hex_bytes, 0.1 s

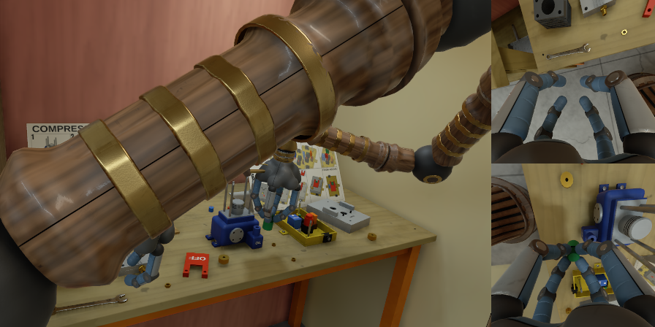R 126 465 1025, -7 100 6, 32 -3 95, 18, tips 0 -18 178, 19 0 178, 0 19 177, -19 -1 178. L -199 437 650, -33 91 23, 53 -2 85, 43, tips 0 31 178, 31 0 179, 0 -31 179, -31 0 179. Camera 601, 3 29 96, 99 -11 0

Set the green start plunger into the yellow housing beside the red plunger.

7C39137D07EF8217FFFB3800800800800800800800800800800800800800801800800800800C7A800800800800800800800800800800800800
